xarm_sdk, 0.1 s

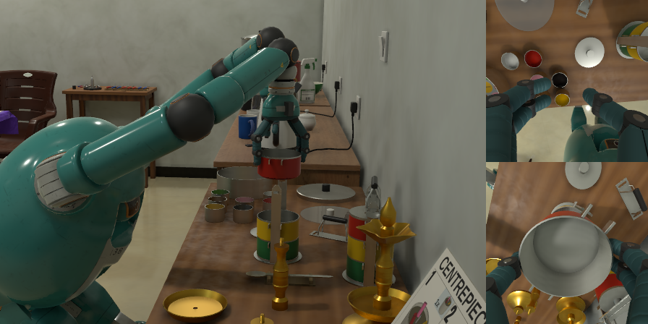R 535 -13 246, 0 1 -100, 79 61 0, 93, tips 0 -57 146, 12 53 147, -12 53 147. L 470 207 267, 0 0 -100, 0 -100 0, 37, tips 0 28 145, 12 -27 146, -12 -27 146. Base. Camera 748 -1404 557, -21 95 -23, 98 21 1
right.set_servo_cartesian([534.5, -13.2, 245.9, 179.8, -0.3, 127.8])
right.set_gripper_position(630)
right.move_thumb(0.0, -57.3, 145.9)
right.move_index(11.5, 53.0, 146.6)
right.move_middle(-11.5, 53.4, 146.9)
left.set_servo_cartesian([470.1, 206.8, 267.5, 180.0, 0.0, 0.0])
left.set_gripper_position(253)
left.move_thumb(0.0, 27.8, 145.5)
left.move_index(11.5, -26.8, 146.3)
left.move_middle(-11.5, -26.8, 146.3)
base.move(0.0, 0.0, 0.0)

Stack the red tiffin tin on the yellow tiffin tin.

right.set_servo_cartesian([534.2, -12.5, 244.6, 179.7, 0.1, 128.0])
right.set_gripper_position(528)
right.move_thumb(0.0, -45.6, 146.7)
right.move_index(11.5, 43.7, 147.5)
right.move_middle(-11.5, 44.0, 147.5)
left.set_servo_cartesian([470.0, 206.9, 267.4, 180.0, 0.0, 0.0])
left.set_gripper_position(256)
left.move_thumb(0.0, 28.1, 145.5)
left.move_index(11.5, -27.2, 146.4)
left.move_middle(-11.5, -27.2, 146.4)
base.move(-0.2, 0.1, 0.0)
